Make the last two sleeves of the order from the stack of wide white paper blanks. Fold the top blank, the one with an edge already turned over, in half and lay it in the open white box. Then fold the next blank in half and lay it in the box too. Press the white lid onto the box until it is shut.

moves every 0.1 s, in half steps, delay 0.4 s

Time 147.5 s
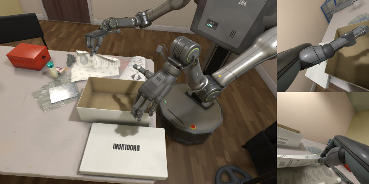C548 R439642452482577439448440440000t519547649i520562650m508554574r488551566l474550560e520631560 L516623345500600500578500562082t646476550i525376648m505376649r485375645l468417630e591631379

hold
hold
hold
R501496498
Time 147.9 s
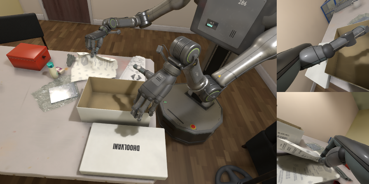C548 R439644454482579442448442437000t519547649i520562650m508554574r488551566l474550560e520631560 L516623345500600500578500562082t646476550i525376648m505376649r485375645l468417630e591631379

hold
hold
R503496499
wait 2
R503494495512498501500
R505492489522496503500
R504488483533494505500
R503488481540494505500
R503488481542494506500
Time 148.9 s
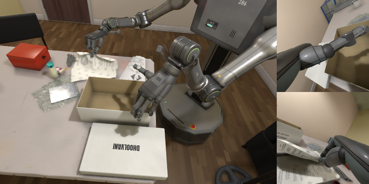C548 R439644453482579442448442437000t519547649i520562650m508554574r488551566l474550560e520631560 L516623345500600500578500562082t646476550i525376648m505376649r485375645l468417630e591631379

R503488481544494506500
R505490479543494508500
R504488476543494508500
R505490475542496506500
